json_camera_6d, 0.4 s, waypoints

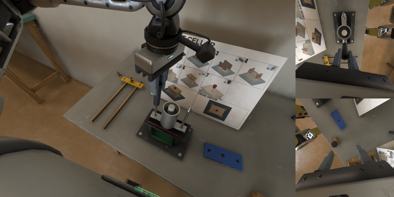R 371 83 213, 0 61 79, 68 -58 45, 70. L 28 -31 349, 0 62 79, -69 57 -45, 19. Base. Head 20 52. Camera 509, 0 -62 -79
{"right": {"position": [0.371, 0.083, 0.213], "rotation": [-0.735, -0.537, 0.415, 0.678, -0.579, 0.452], "gripper": 0.070}, "left": {"position": [0.028, -0.031, 0.349], "rotation": [0.723, 0.544, -0.426, -0.691, 0.569, -0.445], "gripper": 0.019}, "base": [0.000, 0.000, 0.000], "head": [0.349, 0.907]}

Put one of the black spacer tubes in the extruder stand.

{"right": {"position": [0.371, 0.083, 0.213], "rotation": [-0.735, -0.537, 0.415, 0.678, -0.579, 0.452], "gripper": 0.070}, "left": {"position": [0.028, -0.001, 0.387], "rotation": [0.723, 0.544, -0.426, -0.691, 0.571, -0.444], "gripper": 0.015}, "base": [0.000, 0.000, 0.000], "head": [0.348, 0.906]}
